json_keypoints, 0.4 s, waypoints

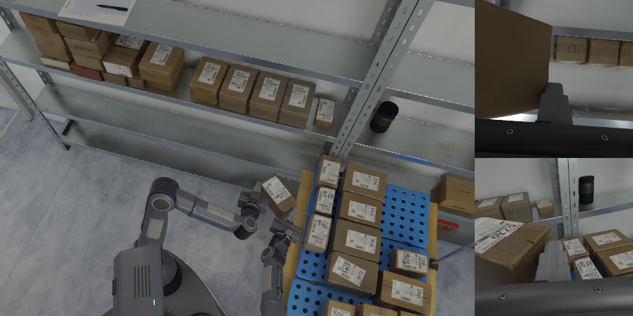R 599 -24 1214, 88 43 -17, 43 -90 -3, 0. L 552 142 1217, 76 56 -34, -59 81 1, 0. Base. Camera 75 -291 2583, 31 37 -87, 79 -61 2
{"right": {"points": [493.1, -75.6, 1234.9, 595.0, -14.7, 1214.5, 603.7, -32.7, 1213.8]}, "left": {"points": [461.0, 75.5, 1257.9, 546.2, 150.2, 1217.2, 558.0, 134.0, 1217.1]}, "base": [0.0, 0.0, 0.000]}

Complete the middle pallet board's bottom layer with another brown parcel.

{"right": {"points": [465.9, -118.2, 1177.2, 578.8, -81.6, 1156.7, 583.3, -101.4, 1156.0]}, "left": {"points": [472.1, 25.1, 1199.5, 574.3, 73.8, 1158.4, 581.3, 54.8, 1158.3]}, "base": [0.1, 0.2, 0.000]}
